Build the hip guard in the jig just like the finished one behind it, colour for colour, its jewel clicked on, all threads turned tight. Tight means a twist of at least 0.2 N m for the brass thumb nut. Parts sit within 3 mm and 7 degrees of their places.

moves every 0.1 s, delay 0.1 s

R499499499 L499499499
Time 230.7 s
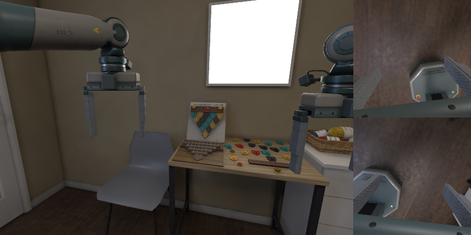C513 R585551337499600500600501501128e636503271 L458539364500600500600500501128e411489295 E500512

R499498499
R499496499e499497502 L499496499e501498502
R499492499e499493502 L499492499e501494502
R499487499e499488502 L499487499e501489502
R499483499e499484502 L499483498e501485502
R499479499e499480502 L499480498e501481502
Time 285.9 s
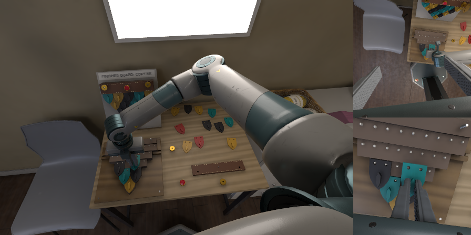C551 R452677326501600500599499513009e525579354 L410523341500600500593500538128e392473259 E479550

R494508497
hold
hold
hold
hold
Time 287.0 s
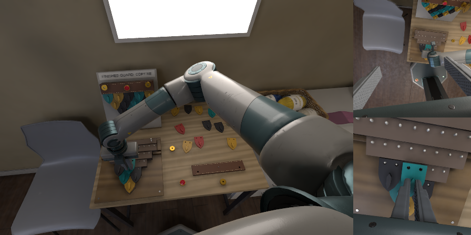C551 R448681325500600500599500513009e522582352 L410523341500600500593500538128e392473259 E479550

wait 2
R501499499
hold
R501500499
R501501499
R501503499
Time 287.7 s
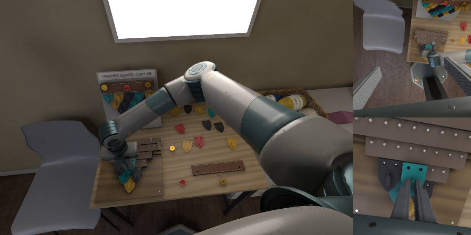C551 R448682325500600500599500513009e522582352 L410523341500600500593500538128e392473259 E479550

R501505499
R501506499
R501506499
hold
hold
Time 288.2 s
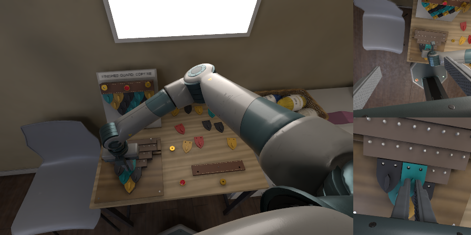C551 R448684325500600500599500513009e521583351 L410523341500600500593500538128e392473259 E479550

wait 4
R501500499
hold
hold
R501500499500501500519
hold
hold
hold
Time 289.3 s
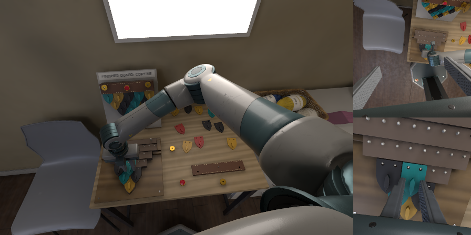C551 R448685325500600500599500512028e521584351 L410523341500600500593500538128e392473259 E479550

R503494500
R506485501
R518480507500501500500
R535482516500504500500
R551488523500506500500
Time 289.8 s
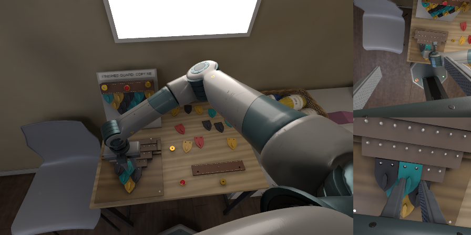C551 R451680326500600500599500511028e524582352 L410523341500600500593500538128e392473259 E479550

R560495527500508500500
R563499528500508500500
R564501528499508500500
R564501528499508500500
R564501528500508499500
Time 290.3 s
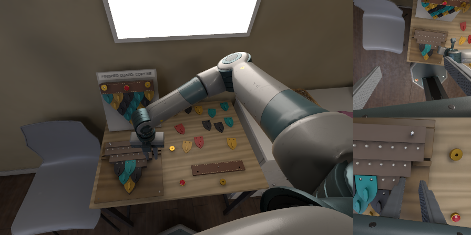C551 R475679337500600500600500500028e547578358 L410523341500600500593500538128e392473259 E479550

R564501528500508499500e561490499
R564502528500508499500e560490496
R562505528500509500500e558491493
R561509527500509500500
R552515523500507500500
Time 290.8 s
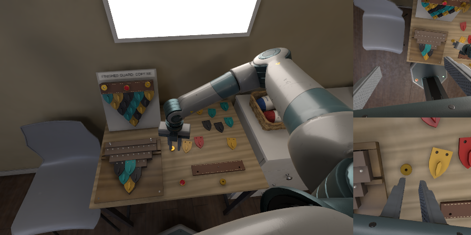C551 R501680350500600500599500488028e574574358 L410523341500600500593500538128e392473259 E479550

R538520516
R522519509
R510512504
hold
hold
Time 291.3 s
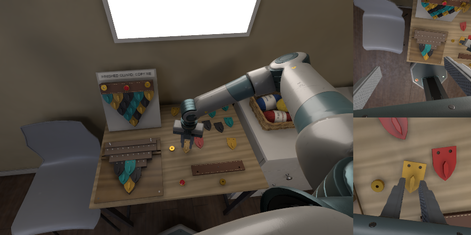C551 R513687356500600500599500484028e586576355 L410523341500600500593500538128e392473259 E479550

hold
hold
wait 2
R498499498
hold
hold
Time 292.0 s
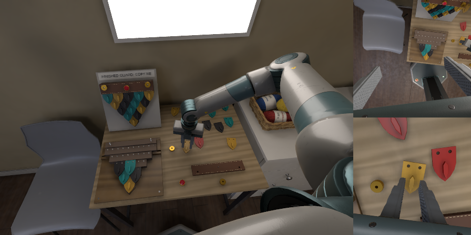C551 R513687356500600500599500484028e586576355 L410523341500600500593500538128e392473259 E479550

hold
hold
R500505500500501500500
R501511500
R501511500
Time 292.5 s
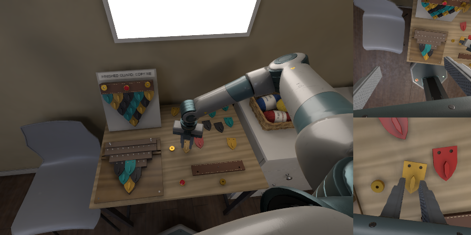C551 R513688356500600500599500483028e586576355 L410523341500600500593500538128e392473259 E479550

R501507499
hold
R500501499
hold
R500499499500500500472
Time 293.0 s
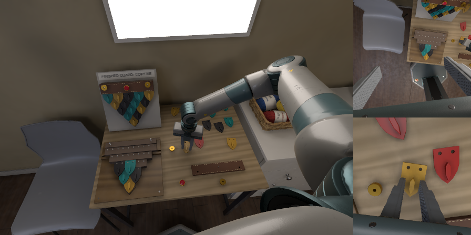C551 R513691356500600500598500483028e585578354 L410523341500600500593500538128e392473259 E479550

hold
hold
hold
R499494499
R499484499
R493472496
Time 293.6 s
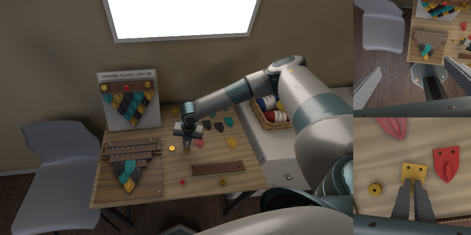C551 R513691356500600500598500483009e585578354 L410523341500600500593500538128e392473259 E479550

R484461490
R471461483500498500500e478482510
R459469476500493499500
R450481471500490499500
R445490469500489499500
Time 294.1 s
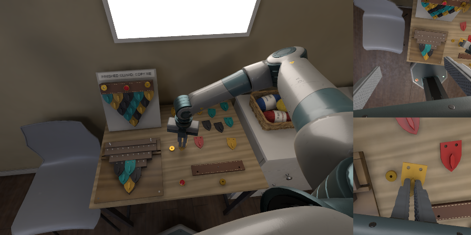C551 R505678352500600500599500485009e581572357 L410523341500600500593500538128e391473259 E479550

R443496468500490500500
R443498468500491501500
R444499468500491501500
R444499468500490501500e437508498
R444502468500490501500
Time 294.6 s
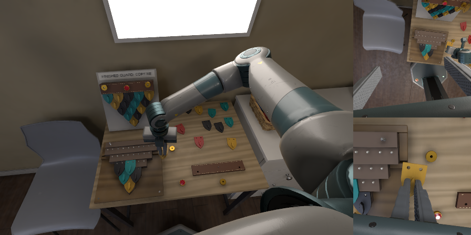C551 R483675339500600500600500499009e558575359 L410523341500600500593500538128e392473259 E479550

R445505469500490500500
R454511474500493500500
R468516481
R483516489501498501500
R493510495
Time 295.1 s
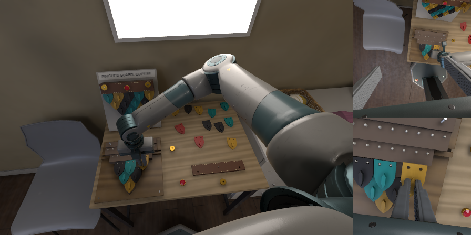C551 R462679327501600500599499511009e535579356 L410523341500600500593500538128e392473259 E479550

hold
hold
hold
hold
hold
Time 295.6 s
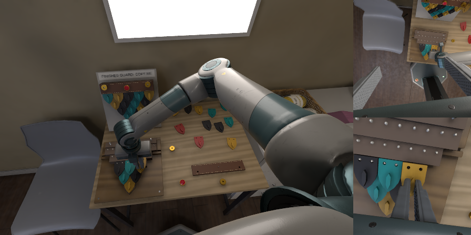C551 R460681326500600500599500512009e532581355 L410523341500600500593500538128e392473259 E479550

hold
hold
R502499499
hold
hold
hold
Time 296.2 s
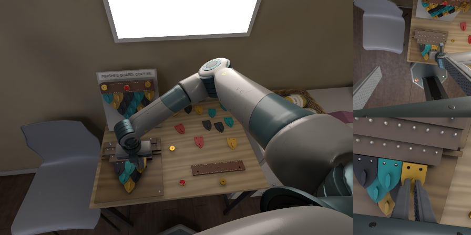C551 R460681326500600500599500512009e533581355 L410523341500600500593500538128e392473259 E479550

R501501500
R501503499
R501506499
R500508499
R500506499
hold
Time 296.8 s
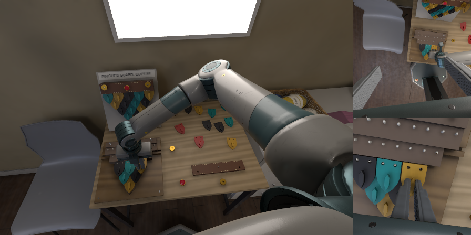C551 R460684326500600500599500512009e533582355 L410523341500600500593500538128e392473259 E479550

hold
hold
R501499499500500500519
hold
hold
hold
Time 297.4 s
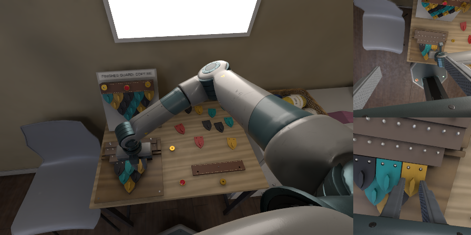C551 R460684326500600500599500512028e532583355 L410523341500600500593500538128e392473259 E479550

R501498500
R503489503
R507481510500501500500
R518479525500502500500
R530484541500504500500
R539491553500505500500
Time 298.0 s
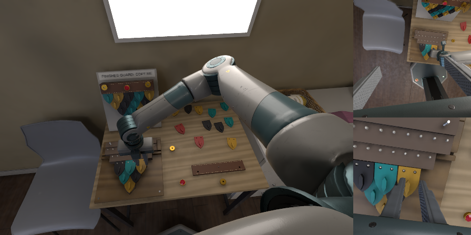C551 R463679331500600501599500511028e536580356 L410523341500600500593500538128e392473259 E479550

R542495558500506500500
R542497559500506500500
R542498559500506500500
R542498560500506500500e537489502
R541499560500506500500
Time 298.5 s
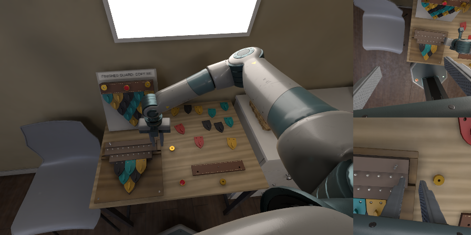C551 R480677355500600500600500503028e555574359 L410523341500600500593500538128e392473259 E479550

R540499561500506500500
R537500562500507500500
R533500564501507500500
R527501566501506500500
R519502568501505500500
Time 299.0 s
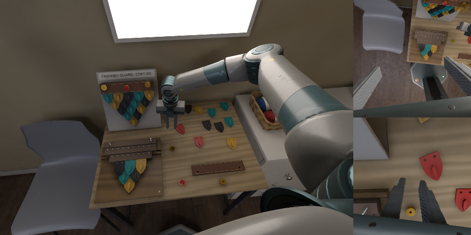C551 R495678382500600499600500493028e567572359 L410523341500600500593500538128e392473259 E479550

R510503569501505500500
R502506566501505500500
R497510562501506499500
R495516549
R495521534501503500500
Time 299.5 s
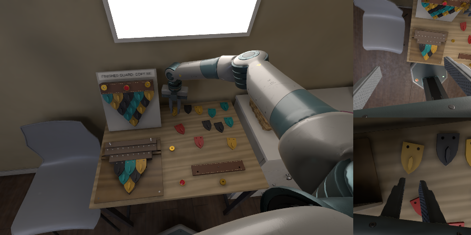C551 R498681410500600499599500486028e558576359 L410523341500600500593500538128e392473259 E479550

R497519518
R499512508
hold
hold
hold
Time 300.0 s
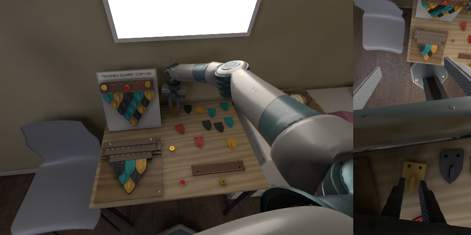C551 R497687417500600499599500484028e546584356 L410523341500600500593500538128e392473259 E479550

R499499498
hold
hold
R500498497
R499498497
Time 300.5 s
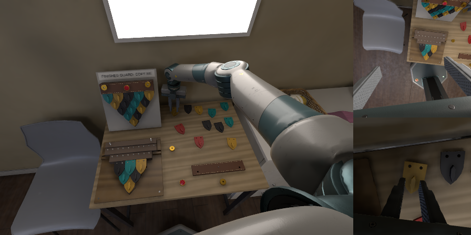C551 R496687417500600500599500484028e546584356 L410523341500600500593500538128e392473259 E479550

hold
hold
hold
R502505499500501500500
R503510499
R503511499500502500500
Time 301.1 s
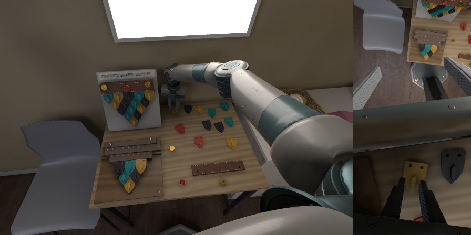C551 R496687417500600500599500484028e546584356 L410523341500600500593500538128e392473259 E479550

R502507498
hold
R501500498
hold
R501499499501500500472
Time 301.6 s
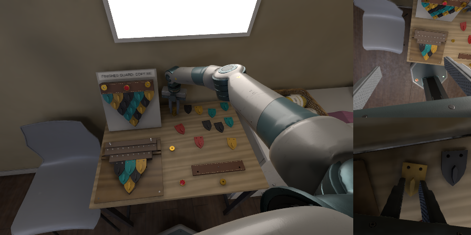C551 R497691417500600500598500482028e544586355 L410523341500600500593500538128e392473259 E479550

hold
hold
hold
R500496498
R500487498
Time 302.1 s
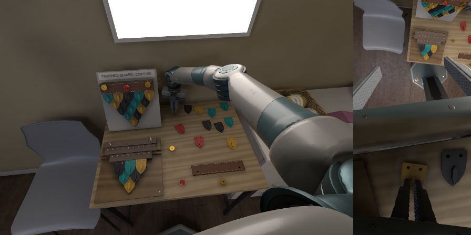C551 R497691417500600500598500482009e545586355 L410523341500600500593500538128e392473259 E479550

R501475496
R502459489
R503449479499499500500
R504452463499498500500
R505464449499496500500e542468505
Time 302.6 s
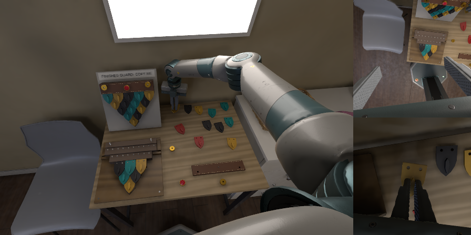C551 R497678413500600501598500483009e553578358 L410523341500600500593500538128e392473259 E479550

R503479438499495500500
R497490433499495500500
R485496433498495500500
R474499436498495499500
R462499442499495499500
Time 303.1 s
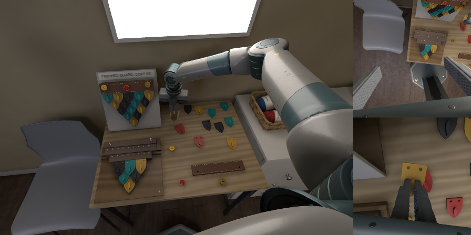C551 R496671389500600501599500489009e568568360 L410523341500600500593500538128e392473259 E479550

R454499447499494500500
R450499451500494500500
R447499454500494500500
R445499456500495500500e448504499
R444499458499495500500
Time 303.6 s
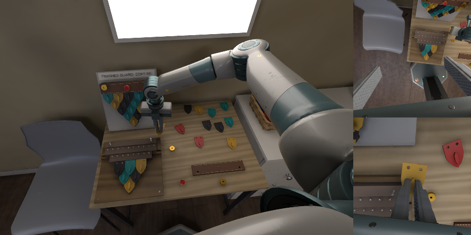C551 R477671368500600500600500497009e556569360 L410523341500600500593500538128e392473259 E479550

R445499458499495501500
R445499458500495501500
R445499458500495501500
R445499458500495501500
R445500458500495500500
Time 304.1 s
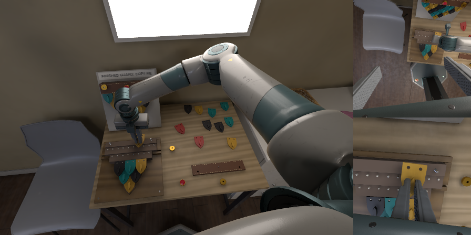C551 R454670351500600500600500504009e534571358 L410523341500600500593500538128e392473259 E479550

R445502458501495500500
R447507459501495500500
R451514462500496501500
R464521472500497501500
R479524483
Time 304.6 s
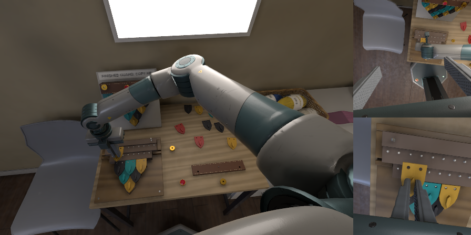C551 R432674334501600500599499511009e512575349 L410523341500600500593500538128e393473259 E479550

R491518492
hold
hold
hold
hold
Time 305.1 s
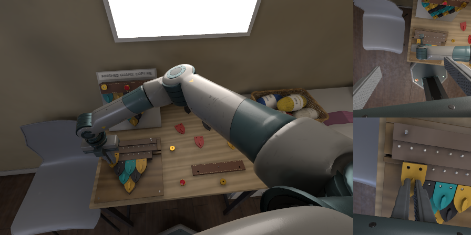C551 R428679331500600500599500512009e506580345 L410523341500600500593500538128e392473259 E479550

hold
hold
R502499500
R503499501
hold
hold
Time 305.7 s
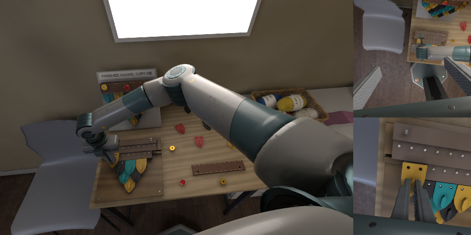C551 R428679331500600500599500512009e506580345 L410523341500600500593500538128e392473259 E479550

hold
R501501499
R501503499
R502506499
R502507499
